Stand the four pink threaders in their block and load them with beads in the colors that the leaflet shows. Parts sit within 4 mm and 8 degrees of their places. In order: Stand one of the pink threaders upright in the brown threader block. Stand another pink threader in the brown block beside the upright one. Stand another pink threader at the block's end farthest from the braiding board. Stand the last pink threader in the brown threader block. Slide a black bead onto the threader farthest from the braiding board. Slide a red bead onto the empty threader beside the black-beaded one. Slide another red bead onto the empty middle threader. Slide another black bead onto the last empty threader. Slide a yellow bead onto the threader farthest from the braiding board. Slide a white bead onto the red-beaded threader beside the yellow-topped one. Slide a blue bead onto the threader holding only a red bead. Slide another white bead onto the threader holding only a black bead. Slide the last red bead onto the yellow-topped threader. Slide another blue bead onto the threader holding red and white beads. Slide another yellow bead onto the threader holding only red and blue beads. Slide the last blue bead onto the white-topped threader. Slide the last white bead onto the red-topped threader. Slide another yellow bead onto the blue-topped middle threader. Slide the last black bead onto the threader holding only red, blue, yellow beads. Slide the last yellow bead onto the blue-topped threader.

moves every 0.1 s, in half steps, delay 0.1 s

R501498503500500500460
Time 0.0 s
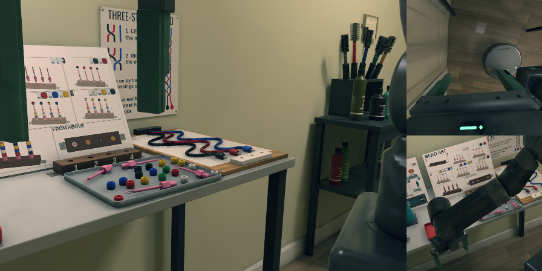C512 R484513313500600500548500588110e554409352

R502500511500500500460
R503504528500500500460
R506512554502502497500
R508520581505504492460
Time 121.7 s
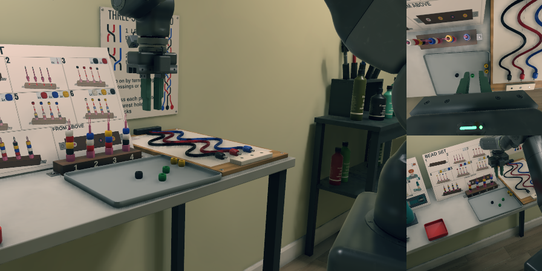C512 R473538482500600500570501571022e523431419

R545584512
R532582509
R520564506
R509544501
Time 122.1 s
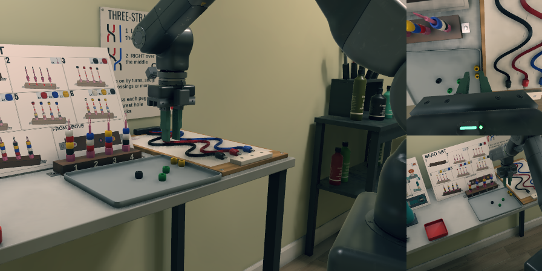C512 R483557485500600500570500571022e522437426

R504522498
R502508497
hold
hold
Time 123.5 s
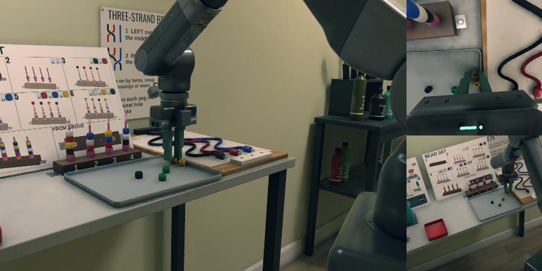C512 R484566484500600500570500571022e518441429

R494500491
R499502494
R500506496
R501508498500500500491
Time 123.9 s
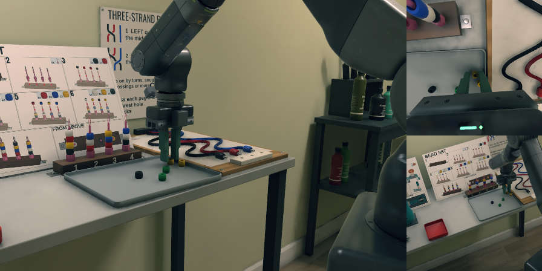C512 R482566483500600500570500571022e518441428

R501506498
R501504498
hold
hold
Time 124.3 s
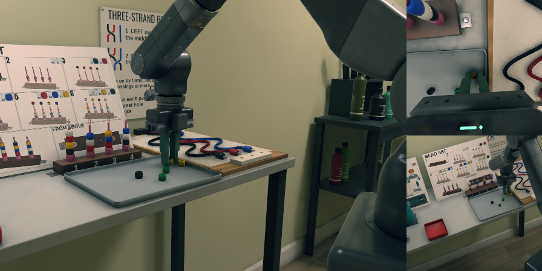C512 R482568482500600500570500571016e517442429

hold
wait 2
R500484500
R494468498
R475450494
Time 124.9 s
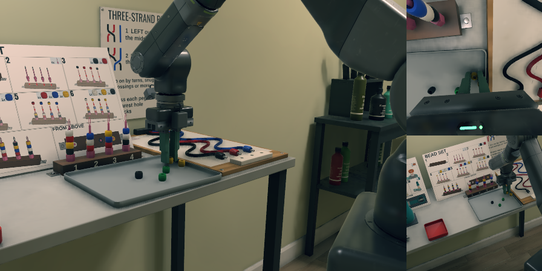C512 R482566483500600500570500571016e517442428

R454440490
R434438489
R425442488
R419446486
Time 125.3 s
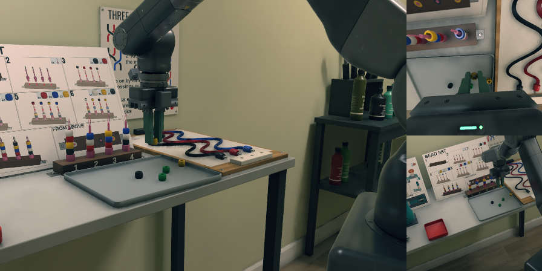C512 R470554481500600500570500571016e517439424

R419448486
R416452487
R414456486
R419462486
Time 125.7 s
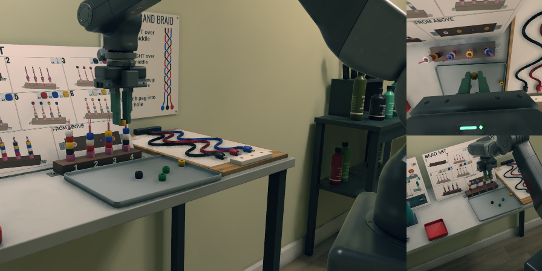C512 R452543478500600500570500571016e511441420

R426468489
R444480491
R467492493
R485500498
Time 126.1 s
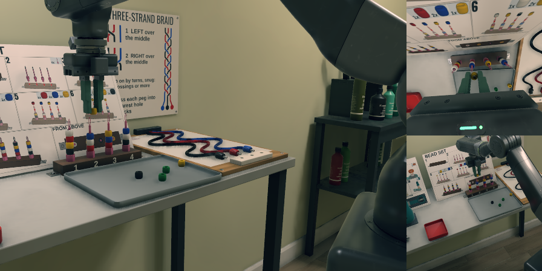C512 R437538476500600500570500571016e503448418

hold
hold
hold
R501508498
R498520499
